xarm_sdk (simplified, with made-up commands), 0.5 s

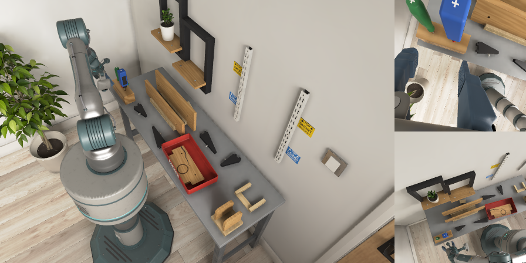R 443 477 196, 34 -9 -94, -27 -96 -1, 79. Base. Camera -306 -725 1373, 51 38 -77, 61 -79 2
arm.set_servo_cartesian([442.6, 477.1, 196.0, -179.4, -20.3, -16.2])
arm.set_gripper_position(749)
base.move(0.0, 0.0, 0.0)

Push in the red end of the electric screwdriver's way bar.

arm.set_servo_cartesian([426.1, 457.3, 232.3, -179.8, -20.2, -16.1])
arm.set_gripper_position(847)
base.move(-0.1, 0.0, 0.0)
